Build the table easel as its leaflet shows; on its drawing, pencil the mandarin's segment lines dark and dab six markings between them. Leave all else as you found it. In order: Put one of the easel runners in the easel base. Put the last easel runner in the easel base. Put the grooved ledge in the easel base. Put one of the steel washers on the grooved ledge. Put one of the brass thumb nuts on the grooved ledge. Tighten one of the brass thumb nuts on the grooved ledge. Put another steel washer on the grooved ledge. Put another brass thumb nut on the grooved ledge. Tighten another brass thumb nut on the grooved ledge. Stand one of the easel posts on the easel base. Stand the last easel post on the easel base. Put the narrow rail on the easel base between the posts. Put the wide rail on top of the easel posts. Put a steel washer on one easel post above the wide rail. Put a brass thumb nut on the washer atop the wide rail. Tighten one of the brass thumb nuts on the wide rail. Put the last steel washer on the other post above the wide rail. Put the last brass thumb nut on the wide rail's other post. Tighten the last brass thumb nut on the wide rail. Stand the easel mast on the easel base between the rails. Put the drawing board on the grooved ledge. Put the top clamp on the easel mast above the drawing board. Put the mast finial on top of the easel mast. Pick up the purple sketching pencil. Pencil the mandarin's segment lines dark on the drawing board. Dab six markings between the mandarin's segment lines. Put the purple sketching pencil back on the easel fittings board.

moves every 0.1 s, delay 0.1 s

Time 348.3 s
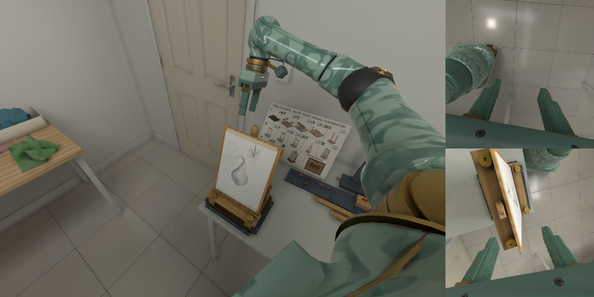C542 R521578381485597479444474421063e575541339 L372602239500600500429500571054e379550166 E465542

hold
B502495498
B507486493
B512474487
B517463481
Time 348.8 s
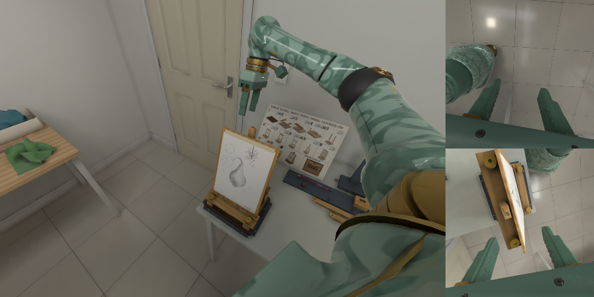C542 R521578382486597480444475421063e574541339 L372602239501600501429500571054e379550166 E465542

B521455477
B524449475
B525445473
B525444472
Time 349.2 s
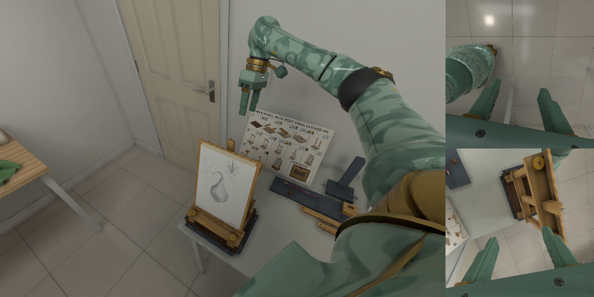C542 R521578382485597479444474421063e572541337 L372602239500600500429500571054e378550162 E465542

B524447473
B522452477
B519460481
B514471485
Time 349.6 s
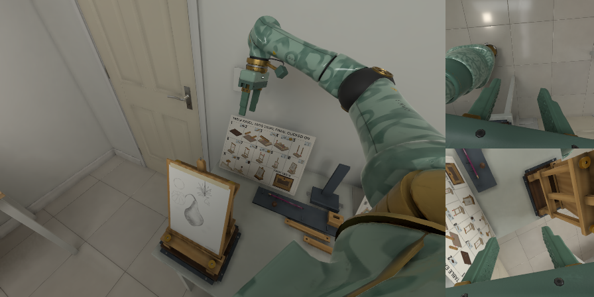C542 R521578381485597479444474421063e573541336 L372602238500600500429500571054e377550163 E465542

B508483491
hold
hold
hold
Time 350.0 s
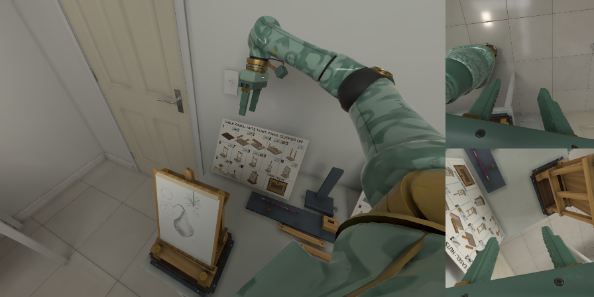C542 R521578381485597479444474421063e575541338 L372602239500600500429500571054e378550166 E465542

hold
hold
hold
R500499499
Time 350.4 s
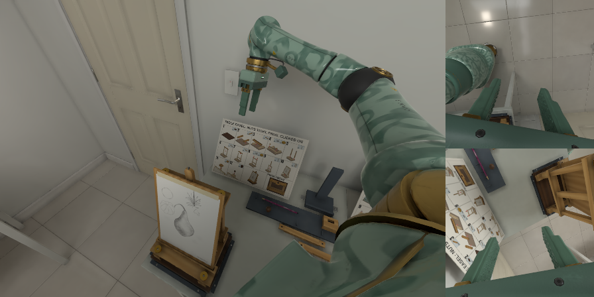C542 R521578381485597479444474421063e575541338 L372602239500600500429500571054e378550166 E465542

hold
hold
hold
R511510495501499500500
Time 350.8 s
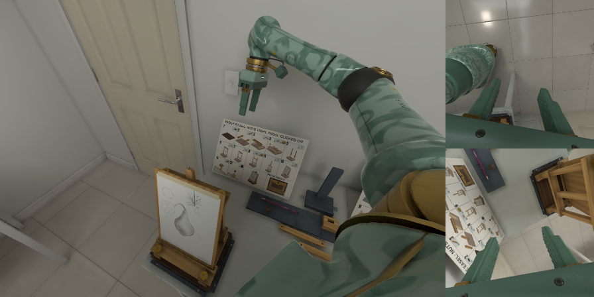C542 R521578382485597479444474421063e575541339 L372602239500600500429500571054e378550166 E465542

R523521489502499499500
R532530484502499499500
R536534482502498499500
R538536482502498499500
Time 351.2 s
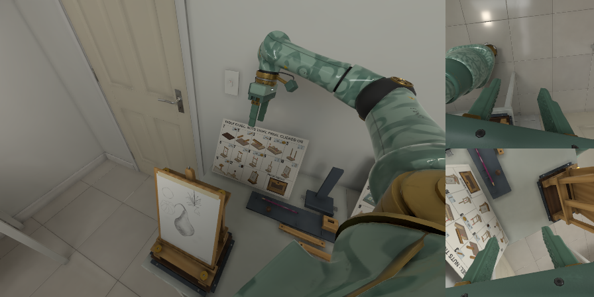C542 R530588377487597481445477420063e584544335 L372602239500600500429500571054e378550166 E465542

R537536482503498499500
R537536482503498499500
R538536482502498498500
R538536482502498498500
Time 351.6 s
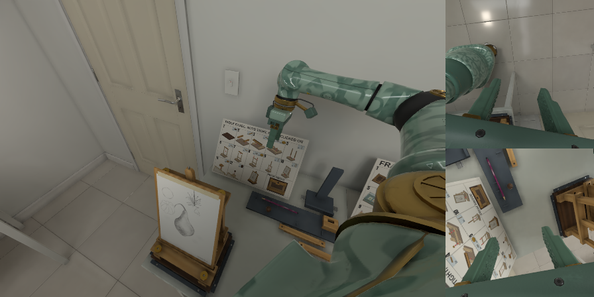C542 R546604369489598485447482417063e600546325 L372602239500600500429500571054e378550166 E465542

R537536482502498499500
R537535482502498499500
R537535481503497498500
R538536481503497498500
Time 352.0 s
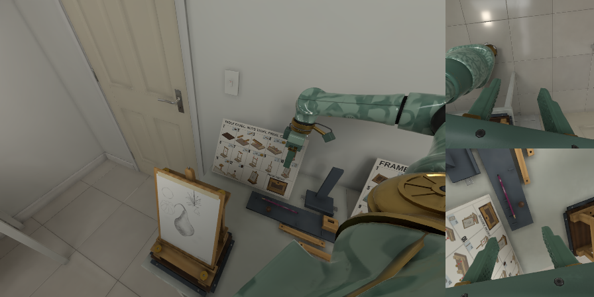C542 R562620362492599488449485415063e609543315 L372602239500600500429500571054e378550166 E465542

R538536482502498499500
R537536483502498499500
R537536483503498499500
R537536482503498498500
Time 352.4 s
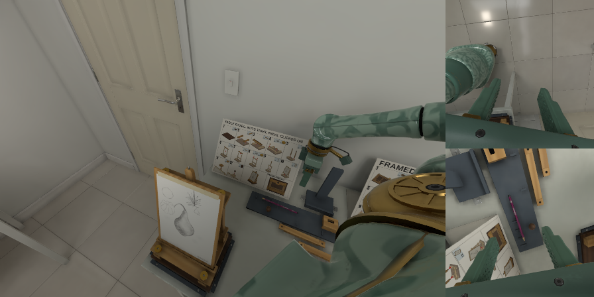C542 R578636354494599491452489413063e614540309 L372602239500600500429500571054e378550166 E465542

R538536482503498498500
R537536482503498498500
R537536482503498499500
R537536482503498499500
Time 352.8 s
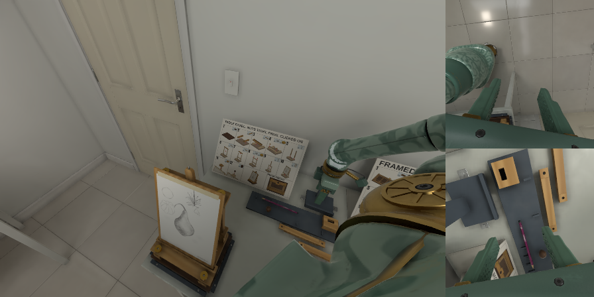C542 R594652347497600495455494411063e615540308 L372602239500600500429500571054e378550166 E465542

R537537482503498498500
R536538483
R532538485502499498500
R521532490
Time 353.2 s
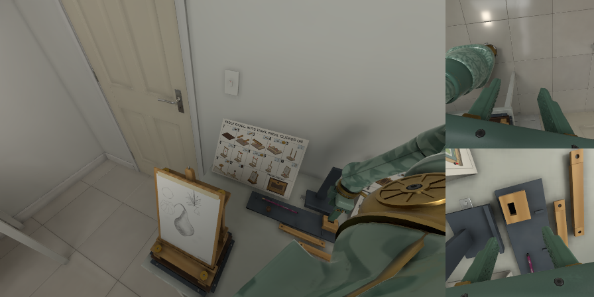C542 R609668340499600498457498410063e613545310 L372602239500600500429500571054e378550166 E465542

R509524495501499499500
R503513499
R501506499
hold
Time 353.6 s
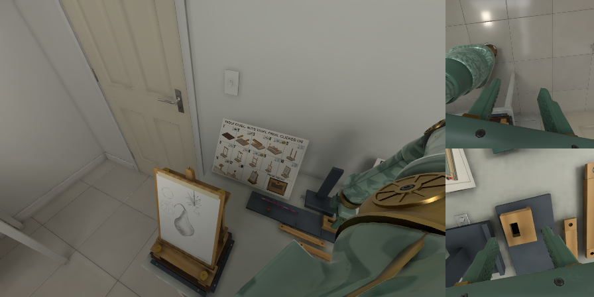C542 R613677337500600499458500409063e610553313 L372602239500600500429500571054e378550166 E465542

R500500500
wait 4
R499500501
hold
hold
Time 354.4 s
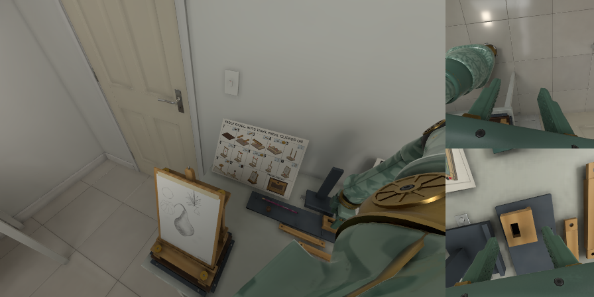C542 R613677338500600500458500409063e610554313 L372602239500600500429500571054e378550166 E465542

hold
R500506499
R501513499
R501516499
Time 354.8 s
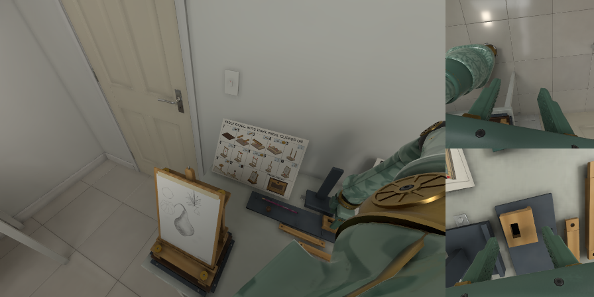C542 R613679338500600500458500409063e610554313 L372602239500600500429500571054e378550167 E465542

R501515499
R500514499
R500513500
R501509500
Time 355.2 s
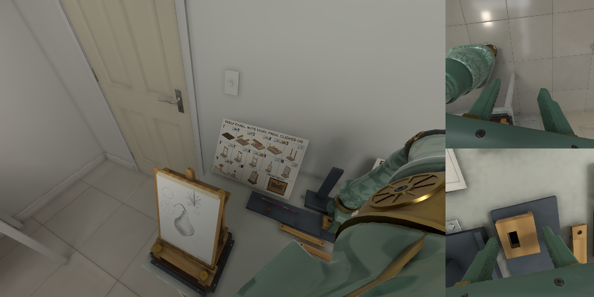C542 R613685337500600499458500409063e607561314 L372602239500600500429500571054e378550166 E465542

hold
R500500500501500500500
hold
hold
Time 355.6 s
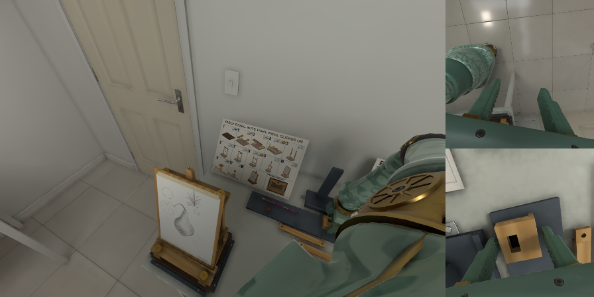C542 R613687337500600500458500409063e606563314 L372602239500600500429500571054e378550166 E465542

R500499500500500500460
R500499500500500500460
R500500500500500500460
R500500500500500500490
R500500500500500500490
R500500500500500500490
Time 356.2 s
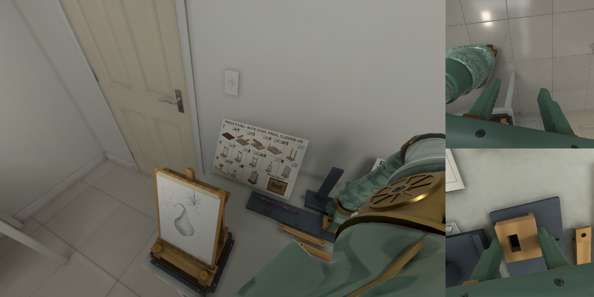C542 R613687338500600500458500409049e606563314 L372602239500600500429500571054e378550166 E465542

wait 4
R499484500
R495469499
R485461498
R474461496499500500500
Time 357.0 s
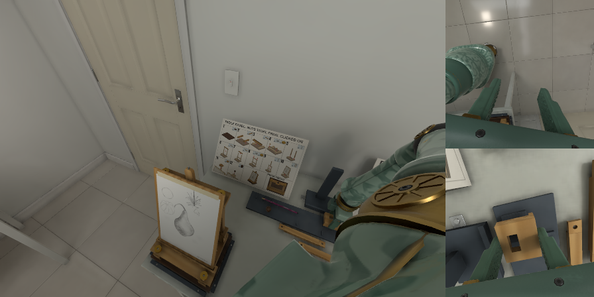C542 R612679337500600500458501409049e609557314 L372602239500600500429500571054e378550166 E465542

R466461495
R462462495500500500500
R460463496e511481484 Le500500501
R459464496
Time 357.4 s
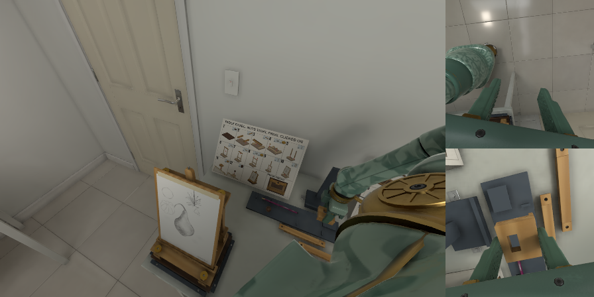C542 R597662335500600500458500409049e614543309 L372602239500600500429500571054e378550166 E465542

R458464495
R459463495
R458463495
R458464495
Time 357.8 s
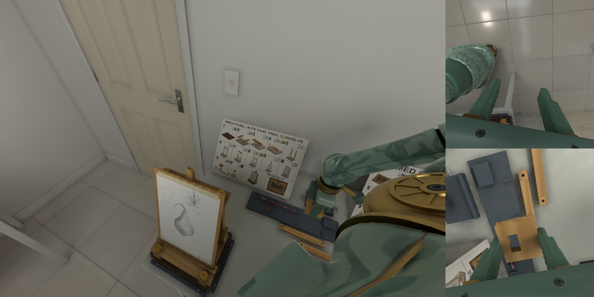C542 R580647334500600500458500409049e618538304 L372602239500600500429500571054e378550166 E465542

R459464495
R459464495
R459464495500500500500
R458463495
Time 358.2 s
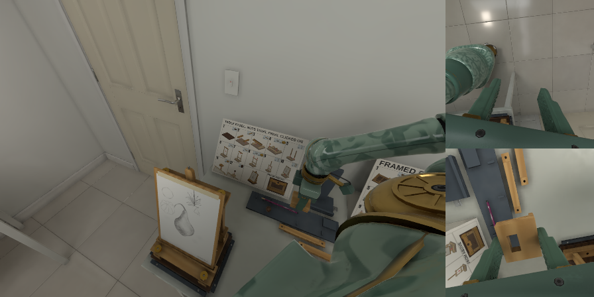C542 R563632332500600500458500409049e617536304 L372602239500600500429500571054e378550166 E465542

R458464495
R458464495
R459464495
R459464495
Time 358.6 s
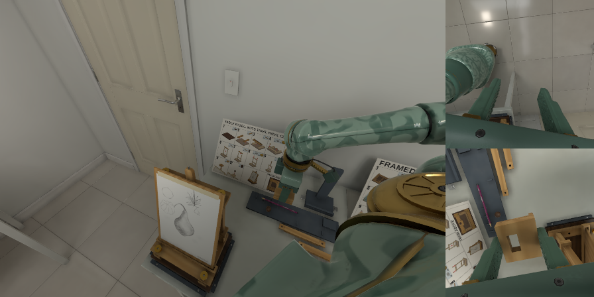C542 R545616329500600500458500409049e614540310 L372602239500600500429500571054e378550166 E465542

R458464495
R458463496e468511533
R458463496e462504534
R458464495
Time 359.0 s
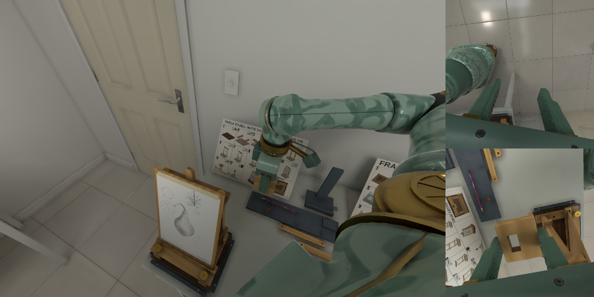C542 R528601328500600500458500409049e603546322 L372602239500600500429500571054e378550166 E465542

R458464495
R458463495
R458463495500500501500
R458464495
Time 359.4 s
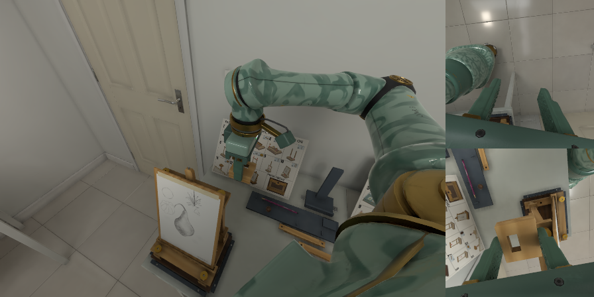C542 R511586325501600500458500409049e584543335 L372602239500600500429500571054e378550166 E465542

R457467496
R456470498
R453483503
R451498509
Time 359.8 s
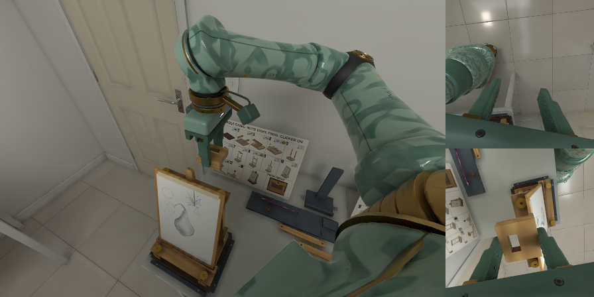C542 R492572324501600500458500409049e563534342 L372602239500600500429500571054e378550167 E465542

R454515515500500501500
R459526519e464525501
R470527515
R482522509
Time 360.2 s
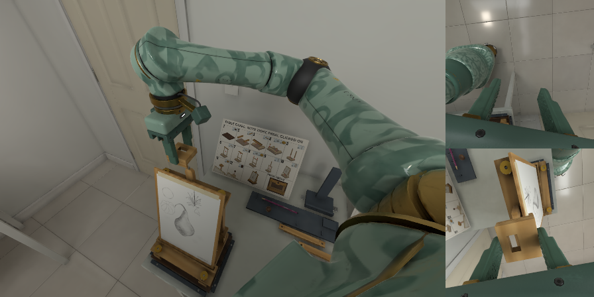C542 R473579330501600499458500409049e545537343 L372602239500600500429500571054e379550166 E465542

R493513504
R498506502
R500502501
hold
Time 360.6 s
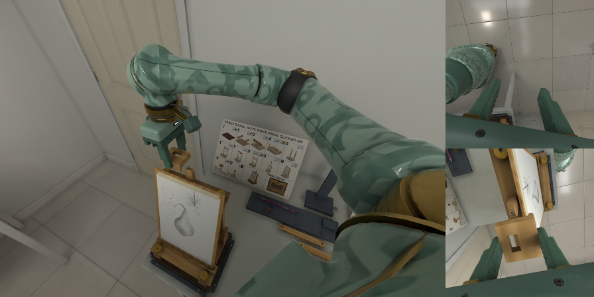C542 R470584332500600500458500409049e541543343 L372602239500600500429500571054e378550167 E465542

hold
hold
R513504492499500499500
R524508486
R520507489499500499500
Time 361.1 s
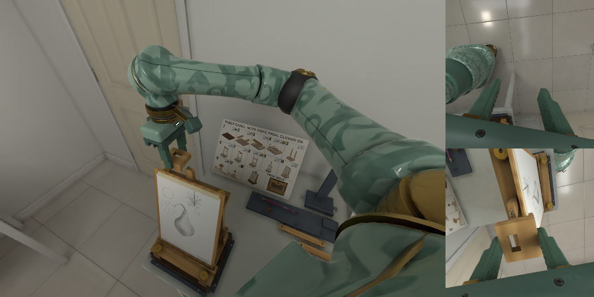C542 R472585331500600500458500409049e543543343 L372602239500600500429500571054e379550166 E465542

R510503495
hold
R500500499
hold
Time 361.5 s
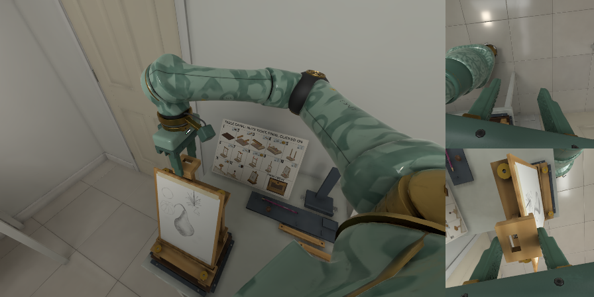C542 R477587328501600499458500409049e547544343 L372602239500600500429500571054e378550166 E465542

hold
hold
hold
hold
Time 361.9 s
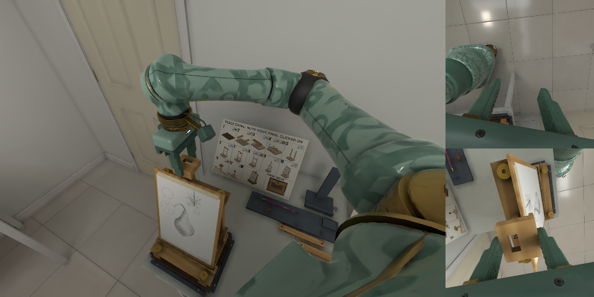C542 R477587328501600499458500409049e547544343 L372602239500600500429500571054e378550166 E465542

R500500499
R500502499
R500504500
R500505500
R501505500
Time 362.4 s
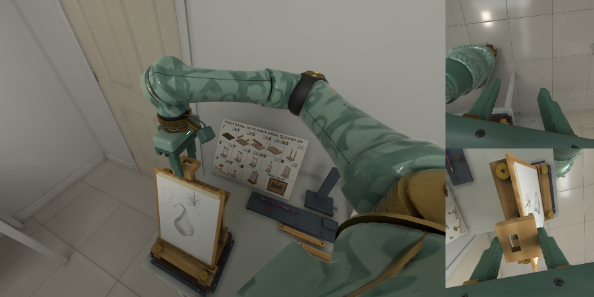C542 R477588328501600499458500409049e547544343 L372602239500600500429500571054e378550166 E465542

R501505500
R501505500
R500505500
R500505500
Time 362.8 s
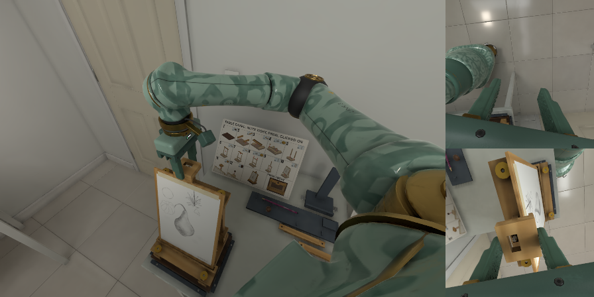C542 R477590328501600499458500409049e547546343 L372602239500600500429500571054e378550166 E465542

R500505499
R500505499
R500505499
R501505500
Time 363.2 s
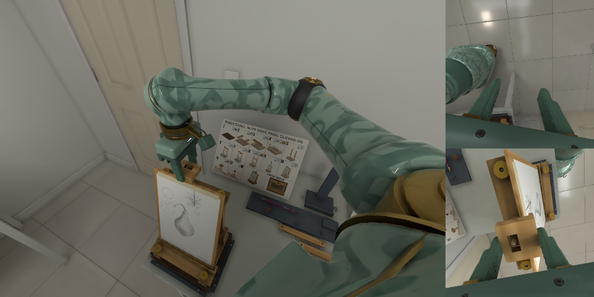C542 R477592328501600499458500409049e547547343 L372602239500600500429500571054e378550166 E465542

R501505500
R501505500
R500505500
R500505500
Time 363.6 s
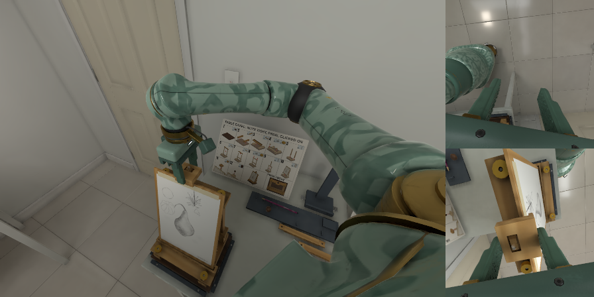C542 R477595328501600499458499409049e547549343 L372602239500600500429500571054e378550166 E465542

R500505500
R500506499
R501506499
R501505500
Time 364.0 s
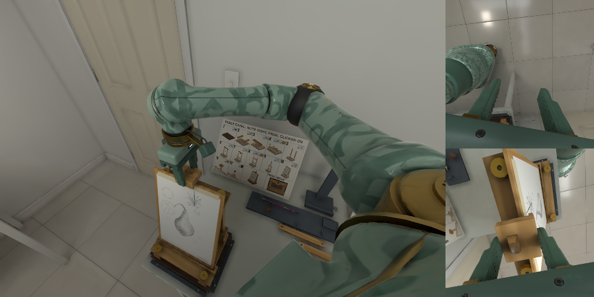C542 R477597328501600499458500409049e547551342 L372602239500600500429500571054e378550166 E465542

R500503500
R500499499
R500499499
hold
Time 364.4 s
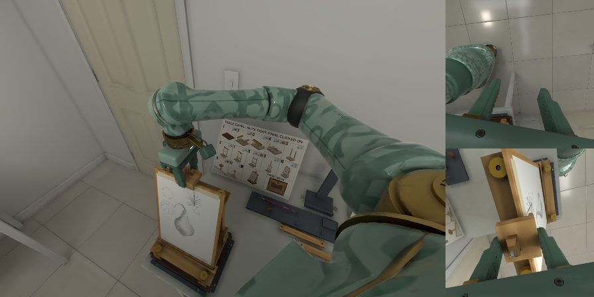C542 R477598328501600499458500409049e547551342 L372602239500600500429500571054e378550167 E465542

hold
hold
R501500500500500500513
hold
hold
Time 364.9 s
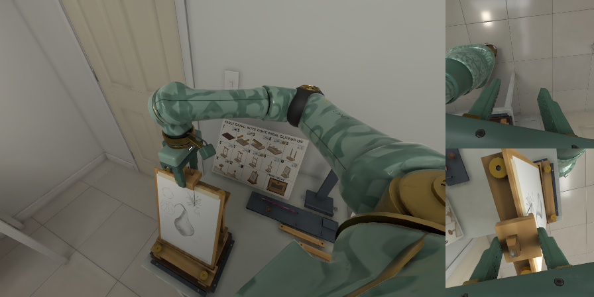C542 R477598328501600499458500409058e548551342 L372602239500600500429500571054e378550166 E465542

hold
R500493500
R501479499
R510472499500501500500
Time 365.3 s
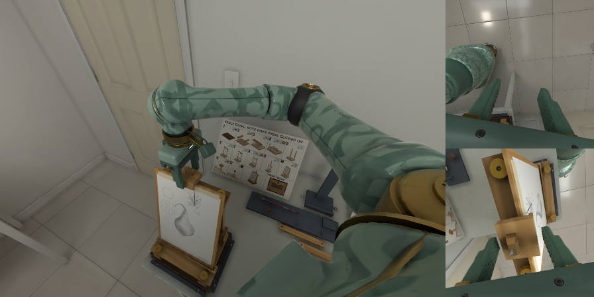C542 R477596328501600499458500409062e548551342 L372602239500600500429500571054e378550166 E465542

R530483498500503500497
R547499497500505500500
R554511496500506500500
R554518496500507499496
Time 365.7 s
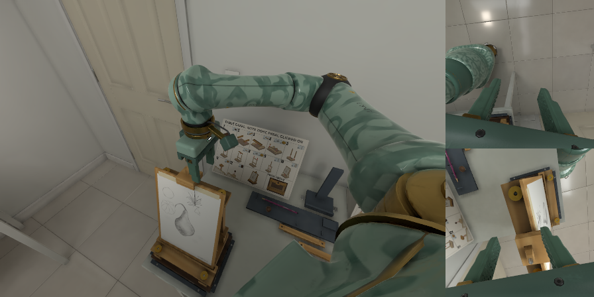C542 R491591327500600499453500412059e559545342 L372602239500600500429500571054e378550166 E465542

R553521496500507499500
R552522496500506499497
R551523498500506499500
R549527501500506499500
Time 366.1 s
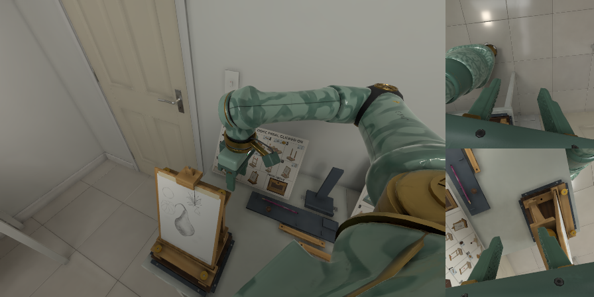C542 R513600326500600500445500416052e582548336 L372602239500600500429500571054e379550166 E465542

R543534506500507500500
R535539511500507500495
R528543516500506500500
R523546519500506500500
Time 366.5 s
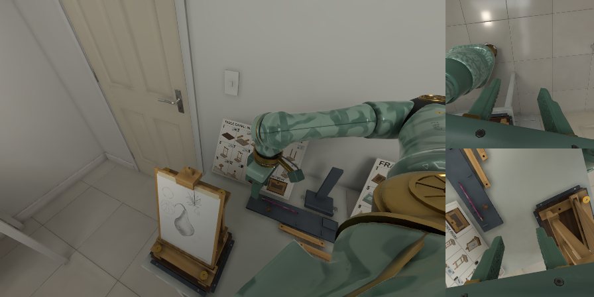C542 R529615330500600499437500422047e600549325 L372602239500600500429500571054e378550167 E465542

R520548521501506500500
R518548521501506500495
R518547520501507500500
R518547520500507500497
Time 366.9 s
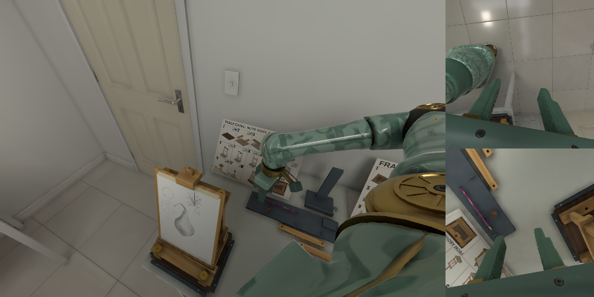C542 R538636338501600499430500428042e602552322 L372602239500600500429500571054e378550166 E465542

R518548521501506500500
R518548521501506501500
R518548521501507501500
R517548520501507501495
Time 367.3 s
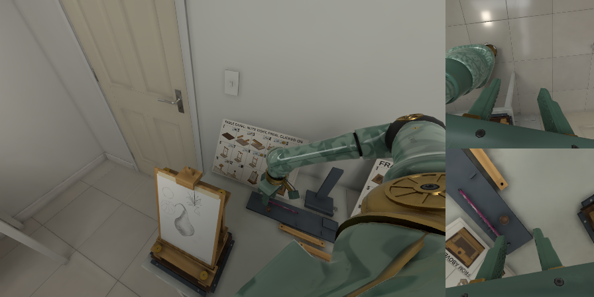C542 R546657347500600499424500435039e600558322 L372602239500600500429500571054e378550166 E465542

R515549519501507500500
R512545516501506500500
R507535509
R502523504
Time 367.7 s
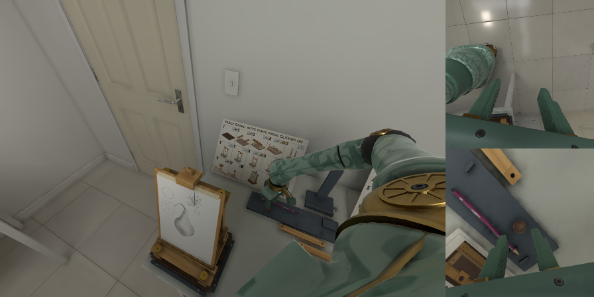C542 R552676354501600500419500442034e594568324 L372602239500600500429500571054e378550166 E465542

R499511501500501500500
R499504500
R499501500
hold
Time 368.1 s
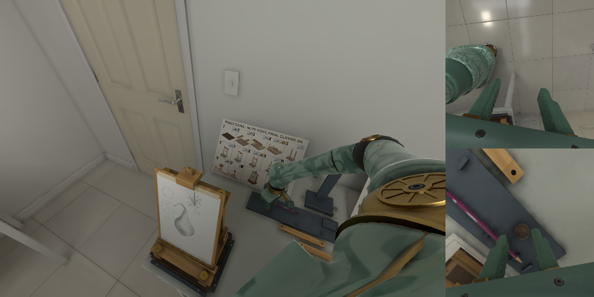C542 R553681355500600500418500442034e591572324 L372602239500600500429500571054e378550166 E465542

hold
hold
R497506500
R496513501
R497517500
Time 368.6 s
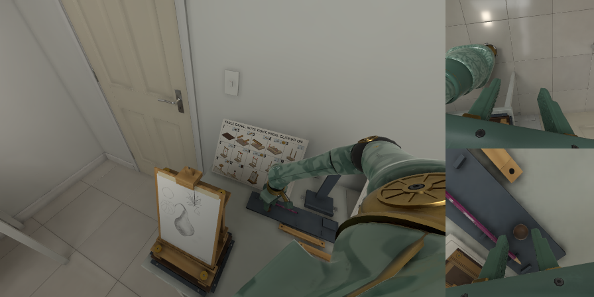C542 R552683355500600500418500442034e590573324 L372602239500600500429500571054e378550167 E465542

R499516500
R500510500
hold
hold
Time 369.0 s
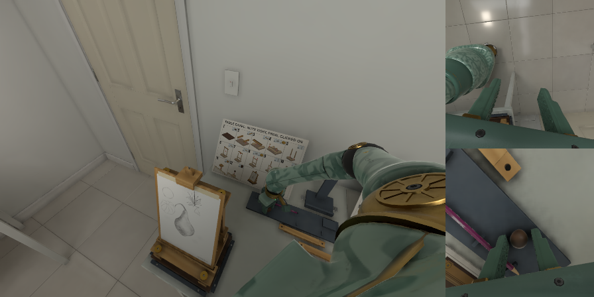C542 R551688355500600500418500442034e586578324 L372602239500600500429500571054e378550166 E465542

hold
hold
R501500500500500501466
hold
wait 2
